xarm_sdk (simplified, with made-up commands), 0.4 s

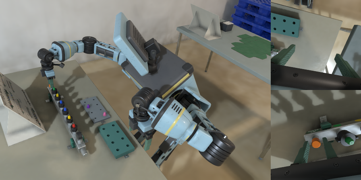R 558 -460 96, 0 0 -100, 1 100 0, 37. L 382 290 257, 0 1 -100, 0 100 1, 110. Base. Camera 783 802 994, -46 -65 -60, -85 52 8
right.set_servo_cartesian([557.9, -460.4, 96.2, 179.9, -0.2, 179.3])
right.set_gripper_position(288)
left.set_servo_cartesian([381.6, 290.4, 257.1, 179.7, -0.1, -180.0])
left.set_gripper_position(850)
base.move(0.0, 0.0, 0.0)

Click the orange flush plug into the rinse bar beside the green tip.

right.set_servo_cartesian([556.3, -459.1, 112.5, 179.9, -0.4, 179.3])
left.set_servo_cartesian([381.7, 290.5, 256.7, 179.7, -0.1, -180.0])
